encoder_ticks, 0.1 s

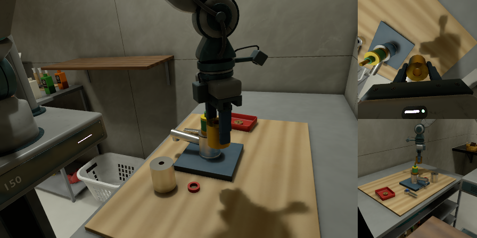R joints -5 35 19 102 -15 46 -12, 548 167 164, 0 0 -100, 68 -74 0, 49. Torso joints 585. Base. Camera 681 -249 392, -43 81 -40, 90 43 -10
1993,2446,2261,3205,1882,2567,1912,49,585,0,0,2048

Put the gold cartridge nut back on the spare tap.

2037,2431,2350,3200,1837,2611,1659,39,585,0,0,2048
